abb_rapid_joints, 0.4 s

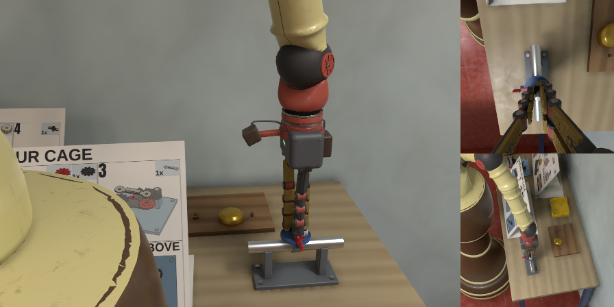R joints 20 26 40 94 0 19 43, 504 -170 118, 0 0 -100, 89 46 0, 10. Torso joints 411. Camera -101 -314 516, 84 37 -40, 40 -92 -2
MoveAbsJ [19.7,26.4,39.9,94.2,-0.3,19.1,43.3], vmax, fine, tool0;
g_MoveTo 9.9;
Set_torso [410.9];

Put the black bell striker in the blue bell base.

MoveAbsJ [19.7,26.5,39.9,94.2,-0.3,19.1,43.3], vmax, fine, tool0;
g_MoveTo 24.9;
